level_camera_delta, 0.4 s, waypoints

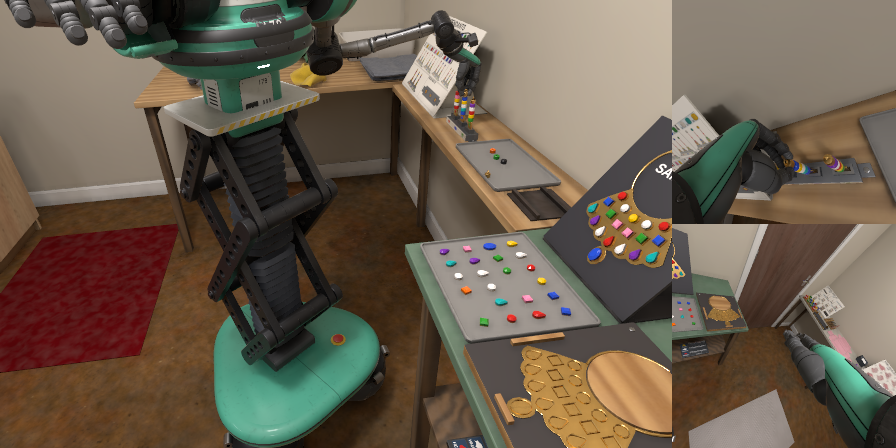R -226 71 418, 0 100 0, 70 0 -72, 30, tips 55 104 74, 27 143 97, 5 153 102, -18 145 97, -40 123 85. L 375 410 1332, -1 100 0, -87 -1 -50, 5, tips 14 -35 124, 21 -57 126, 4 -52 124, -12 -49 122, -27 -51 109. Base. Camera 1334, -2 55 84, 100 4 0

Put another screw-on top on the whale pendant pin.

R500500500500500500499t500500500i500500500m500500499r500500500l500500500 L503500500499565499495t503489497i499510496m500500500r500500500l500500500 B500500500
